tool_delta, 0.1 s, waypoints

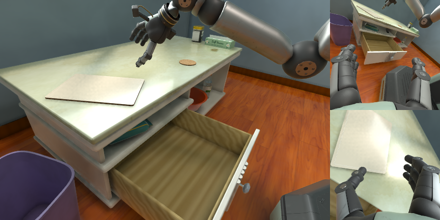R -82 171 642, -59 73 34, -13 -50 85, 90, tips 0 -55 145, 23 53 147, 0 53 147, -23 53 147. L 290 269 -49, -35 19 92, 86 -33 39, 126, tips 0 76 145, 23 -74 147, 0 -74 147, -23 -74 147. Camera 765, 3 54 84, 100 -5 0

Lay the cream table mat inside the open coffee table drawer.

R500500500501501499501t500500500i500500500m500500500r500500500 L475490505500500500500
